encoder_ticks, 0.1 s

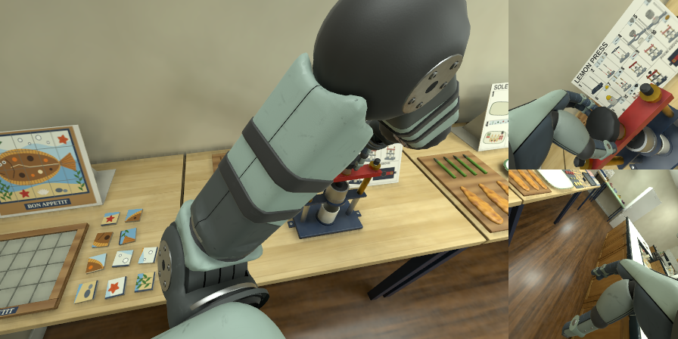R joints 167 21 31 129 52 -9 19, 442 -223 1182, 0 0 -100, 91 -42 0, 81, tips 13 -8 103, 20 86 105, 5 88 106, -9 34 55. L joints 152 -6 -6 106 33 -30 52, 493 350 1155, 0 1 -100, -26 -97 -1, 49, tips 12 -6 104, 20 -68 105, 6 -67 104, -9 -36 47. Torso joints 819. Base. Head 65 46. Camera 84 70 1554, 29 63 -72, 91 -42 0
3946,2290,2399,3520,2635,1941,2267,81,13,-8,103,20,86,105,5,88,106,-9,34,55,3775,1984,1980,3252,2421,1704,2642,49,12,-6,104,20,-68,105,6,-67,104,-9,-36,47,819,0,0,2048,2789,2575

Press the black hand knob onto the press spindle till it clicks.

3945,2289,2399,3516,2635,1939,2265,81,13,-8,103,20,88,106,5,88,105,-9,33,55,3771,1984,1980,3252,2418,1700,2640,34,14,-37,99,19,-53,103,5,-52,101,-9,-36,47,818,0,0,2048,2789,2575
